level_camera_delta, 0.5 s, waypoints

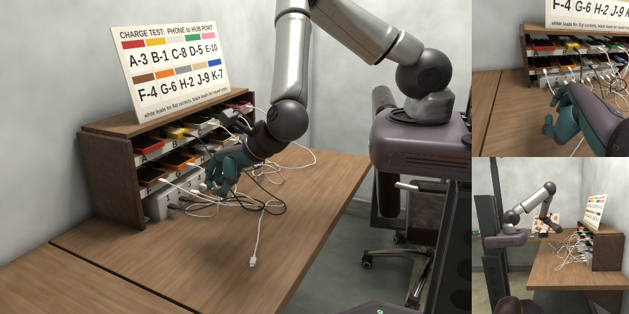R -70 350 673, -46 86 -21, -43 -1 90, 8, tips 17 31 107, 18 64 108, 7 43 75, -10 40 66, -22 39 59. Base. Camera 479, -2 37 93, 100 5 0

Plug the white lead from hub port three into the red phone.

R579555464500411499501t500500500i500500500m500500499r500500500l501500500
